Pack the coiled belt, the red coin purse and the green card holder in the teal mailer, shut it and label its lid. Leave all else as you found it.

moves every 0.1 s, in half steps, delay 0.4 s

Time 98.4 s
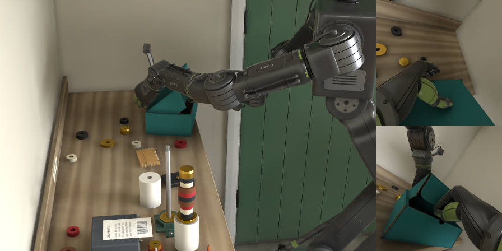C527 R502711711426562526441422520000t514540625i521548625m504551624r488551622l473553609e589693762 L472707723530548582588454494083t521504624i521406625m504406626r488405622l473408608e524663620

R514484498497500497500t502506498i501503501 L518530499495502524500t473492498
R517480498496500496500i501504501 L518534499495502524500t472492498
R517476498496498493500t502511496i500501500m500502501 L518536502495502527500t470492498
R514472498496498493500t503517494i500499500m500501501 L518540502495502527500e514532498
R510468499495500494500t504518494i500499500m500502501 L517542504493502528500t468493498e520538501
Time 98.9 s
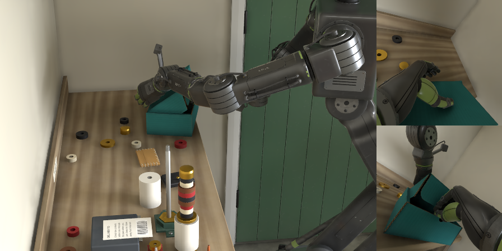C527 R505712711428565526439424520000t513539625i521546624m504550623r488551622l473553609e590693763 L473707722523550583594466494082t524503624i521406625m504406626r488405622l472404607e524664615

R504468499495500494500 L517546504492500529500t466494497e525550504
R496468501496500493500 L514548503492500527500t465497497
R487472504497500494500 L513548502492500524500t464501497
R473478506497502497500t504518494i499499500 L513546502491500522500t462505497
R461484508496502498500t504514496i500502501m500505503 L513542502489502524500t462509497
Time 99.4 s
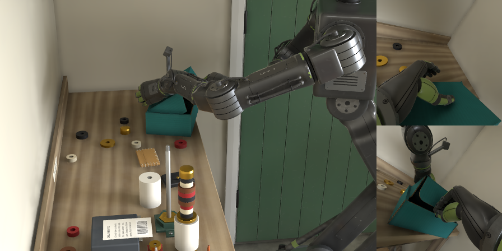C527 R511709710435572523431431523000t512539624i521543623m504547622r488551622l473553609e591692764 L474707722515551585598482493074t530495625i521406625m504406626r488405622l472404607e526668612

R453490508497500500500t503507498i501506502m499508503 L513530502490502528500t461514496
R453496508e476492498 L515518502491500535500t458518495
R462500505e480494496 L517512501491500538500t458522494
R476506503t502507498i501504502e489498494 L514500501496500537500t464522492
R481520503i501505502e496502496 L513502499496500531500t466526490
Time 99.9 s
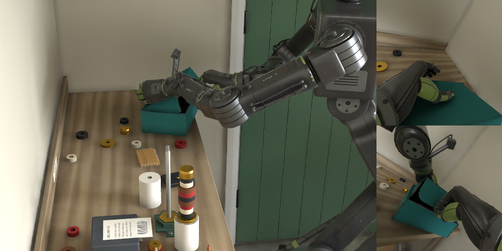C527 R506710710441578521426437525000t512538625i521543623m505546622r488551622l473553609e588692763 L474705722507552585600496494066t533487625i521406625m504406626r488405622l472404607e528673612

R481528503e499502496 L509504495497500527500t469529489
R484522504 L506504492498500518500t476528488
L507500493497500511500t481526488
R496492504 Lt488523490
R501484501 L507500499t498513495
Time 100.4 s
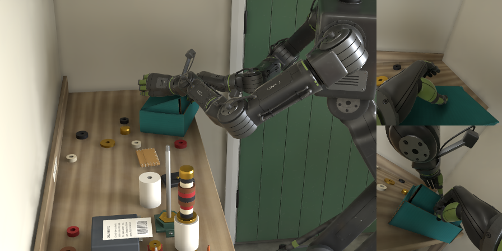C527 R502713711439577521428436525000t513539625i522549625m504546621r488551622l473553609e586692762 L475702723493553584598521495073t506494624i521406625m504406626r488405622l472404607e534682612

R510470499m500503502 L504500499500502503500t505505499
R514458498i500499500 L503500497t509501502
R514466498 Lt511493504
R509478498i499498499 Lt514486507
Lt513485506
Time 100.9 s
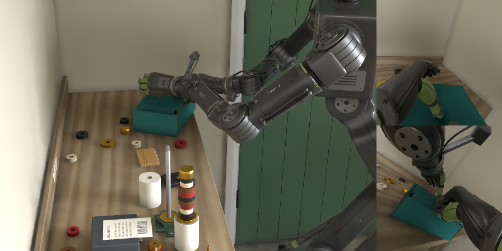C527 R501710711439576521428435525000t513542624i522551625m504554625r488551622l473553609e586691763 L475702723491554584596526494096t495519616i521406625m504406626r488405622l472404607e535683611

Rm500499500 Lt510489504
Lt505494502
Lt502497501
L503496497t501493500i500506500m500504499r500504500l500504502
L503480492t501495500m500504500
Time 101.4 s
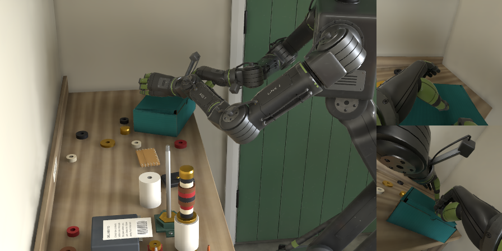C527 R502706711439576521428435525000t513543624i522551625m504554625r488551622l473553609e586691763 L476702722491554584596526494082t513502624i521406625m504406626r488405622l472404607e536683611

R501496499 L505462482t500495500i500506500m500505500
R499496499 L510444461497500500500t500495500i500506500m500505500r500504500l500503501e475466452
L515432440494502500500t500495500i500506500m500505500r500504500l500507501e470450429
R497498497 L520430422490506501500t500495500i500506500m500505500r500504500l500507501e471436412
R496496498 L525432412484508501500t500495500i500505500m500505500r500504500l500506500
R493498504 L527438408482508501500t500495500i500505500m500505500r500504500l500505500
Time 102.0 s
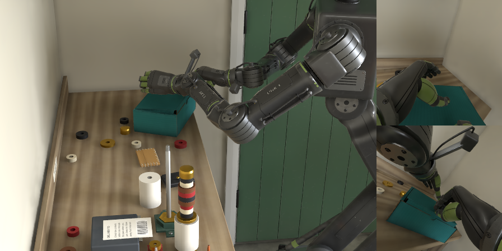C527 R502706711439576521428435525000t513543624i522551625m504553625r488551622l473553609e586691763 L477695718491555583596526494068t515495624i521413625m504411625r488410622l472408608e533680605

R487500509 L528440406480508502500t500495500i500505500m500505500r499504500l500505500
R481502515 L530444405479510501500t500496500i500505500m500505500r499505500l500505500
R481504518e491488508 L530446405479510501500t500496500i500505500m500505500r500505500l500505500e512408413
R482504516 L530446405476510500500t500496500i500505500m500505500r500505500l500505500
R485506516 L531448406474510502500t500496500i500505500m500505500r500505500l500505500
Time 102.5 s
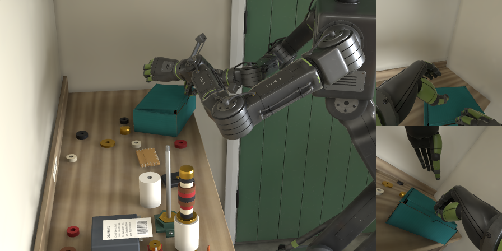C527 R500706712439576521428435525000t513543624i522551625m504553625r488551622l473553609e585690764 L483679695494566575595526485052t515487624i521422625m504419625r488416622l473418609e529662581

R490508512 L532448405473512503500t500496500i500505500m500505500r500505500l500505500
R494512508 L532448405472512502500t500496500i500505500m500505500r500506500l500505500
R497514506 L534446407472512502500t500496500i500505500m500505500r500506500l500505500
R498516504 L534446409472512502500t500496500i500505500m500505500r500506500l500505500
R498518504t502507498i499495498m501498499 L534446409470512503500t500496500i500505500m500505500r500506500l500505500
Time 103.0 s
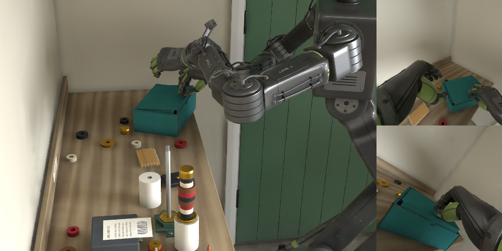C527 R495708716439576521428435525000t513543624i522551625m504553625r488551622l473553609e584688766 L490666669499580560593523471039t515482624i521429625m504426625r487424622l473426609e535640560

R500514503t501506498m500499499 L532446408470512503500t500496500i500505500m500505500r500506500l500505500
R501510501t501502499i500497499 L532444411469512501500t500496500i500505500m500505500r500506500l500505500
R501510501t501501500 L531442412469512501500t500495500i500505500m500505500r500506500l500505500
L529442411470510503500t500495500i500505500m500505500r500506500l500505500
L529442411472510504500t500495500i500505500m500505500r500506500l500505500
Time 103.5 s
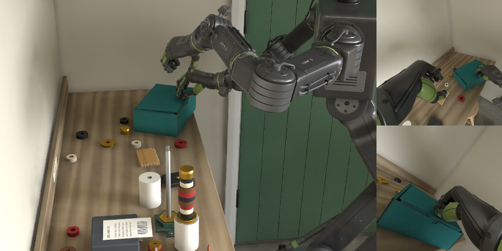C527 R494712717439576521428435525000t513544623i522551625m504553625r488551622l473553609e585689765 L498655646501592539590516459027t515477624i521436625m504433625r487432622l473433609e549629546

R501496501t501504499 L526446413473510503500t500495500i500505500m500505500r500506500l500505500e538482482
R501490501t501503499 L523452419476508500500t500495500i500505500m500505500r500506500l500505500
R503474500t501502499i499498499 L520466427480506502500t500495500i500506500m500505500r500506499l500505500
R504460502 L517480438486506502500t500495500m500505500r500505499l500504500
R504458502e490486507 L513498458t500495500m500505500
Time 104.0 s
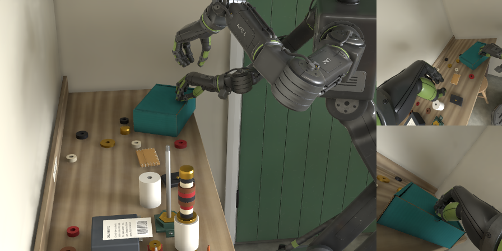C527 R494713717439576521428436525000t513544624i522551625m504553625r488551622l473553609e586689765 L506640619501599511584506447012t515469624i521444626m504441625r487442622l473441609e561624539

R503466500e488486505 L508512479497500500500t500495500r500502500
R503480500 L505512493497500500500t500495500
Lt500494500
Lt500495498i500502499m500502499
Lt500492497i499504498
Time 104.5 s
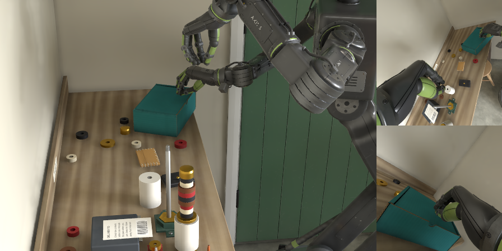C527 R494705717439576521428435525000t513543623i522552625m504553625r488551622l473553609e584687766 L510637604500600501582501443000t515462625i521450626m504449626r487449621l473447609e568626536

Lt500497499i500503499
Lt500496499
L503498503i500503499
R503498503 L501498504
hold
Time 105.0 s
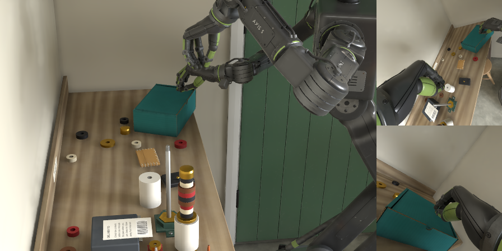C527 R494705717439576521428435525000t513543623i522552625m504553625r488551622l473553609e584687767 L510637604500600500582500443000t515459624i522449626m504450625r487449621l473447609e568626536

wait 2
R504494496500496500500m501500500
R505490490500490500500t501495501i500504501m500505501r499506501l499505501
R505484482500480500500t501483501i501515501m500510500r500512500l499513501
R507480475499472501500t501476501i501518501m500514500r500524501l499520500
R510476469499466501500t501479500i500519500m500515500r500519500l500517499
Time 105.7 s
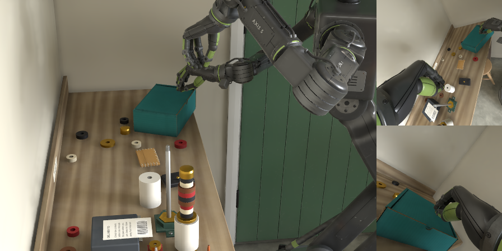C527 R495704717439576520427436524000t513543623i522552625m504553625r488551622l473553609e584687767 L509638604500600500582500443000t515459624i521449626m504450625r487449621l473447609e568626536

R510476466499464501500m500512501r500512499
R507476464499462501500t500496499l501506499
R506476462499460501500t500499500e499464528
R507478464499460501500t501501501i499500500r500501500e497462527
R509478465499462501500t501500501
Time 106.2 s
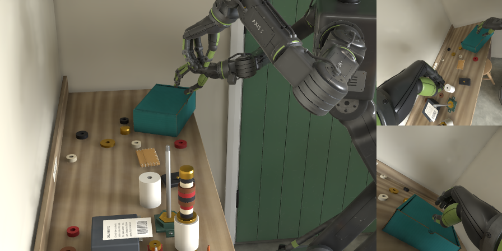C527 R496699709435576504424435505037t514519624i522573626m504571625r487574622l472574609e586682773 L509637604500600500582500443000t515459624i521449626m504450625r487449621l473447609e568626536

R509480462499462501500
R509482462499460501500
R507484464499460501500
R506484465499462501500
R506486462499462501500
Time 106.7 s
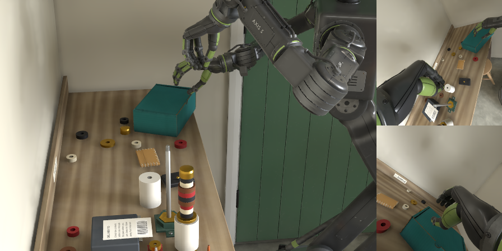C527 R498694697437576480428434479040t515519625i521574626m504574626r487575621l473577609e585673779 L509637604500600500582500443000t515459624i521449626m504450625r487449621l473447609e568626536

R506488462500460500500
R506488462500460500500
R506488462499462501500
R506490459499462501500
R506492459499462501500
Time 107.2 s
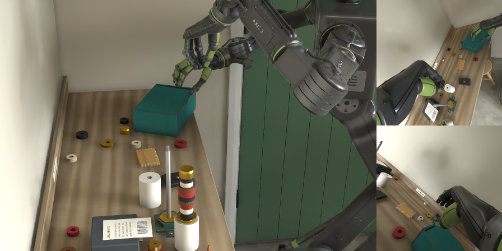C527 R500691686448575459440434454040t515519625i521574626m504574626r487575621l473577609e581665781 L509637604500600500582500443000t515459624i521449626m504450625r487449621l473447609e568626536

R505494461499462501500
R506494459497460500500
R506496459499460499500
R506498459500462500500e452478463
R507498461499462501500e455492457
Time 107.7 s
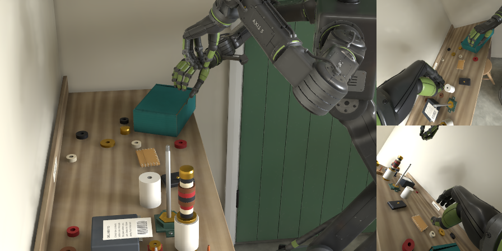C527 R501689676463574444458433439040t515519625i521574626m504574626r487575621l473577609e570654778 L509637604500600500582500443000t515459624i521449626m504450625r487449621l473447609e568626536

R507500461499462501500e454490453
R504500463499464501500e457492450
R506502468499470501500
R505502476499478501500
R505502485500486500500
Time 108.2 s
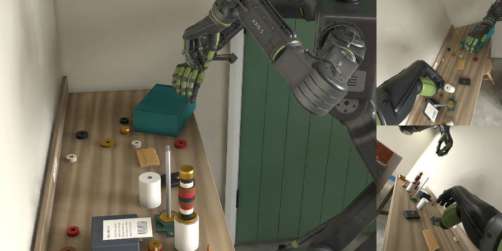C527 R503689664488573433485432428040t515519625i521574626m504574626r487575621l473577609e557648768 L509638604500600500582500443000t515459624i521449626m504450625r487449621l473447609e568626536

R503498494500492500500
hold
hold
hold
hold
